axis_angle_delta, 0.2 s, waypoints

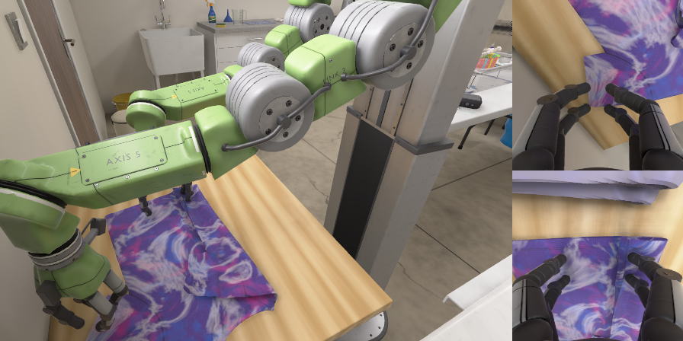R 500 -88 24, 0 1 -100, -97 -23 0, 90, tips 18 -53 147, 18 52 147, -18 52 147, -18 -53 147. L 632 210 55, 0 0 -100, -91 42 0, 21, tips 18 19 147, 18 -18 147, -18 -19 147, -18 18 147. Base. Camera 465 533 518, -28 -78 -57, -94 33 1

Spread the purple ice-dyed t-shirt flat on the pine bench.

right position: 0.7 -1.3 0.0; rotation: -0.96 -0.29 -0.06 0.1; gripper: 9.0; thumb: 0.0 0.0 0.0; index: 0.0 0.0 0.0; middle: 0.0 0.0 0.0; ring: 0.0 -0.1 0.0
left position: 0.0 0.0 0.0; gripper: 2.1; thumb: 0.0 0.1 0.0; index: 0.0 0.0 0.0; middle: 0.0 0.0 0.0; ring: 0.0 0.0 0.0
base: 0.0 0.0 0.0
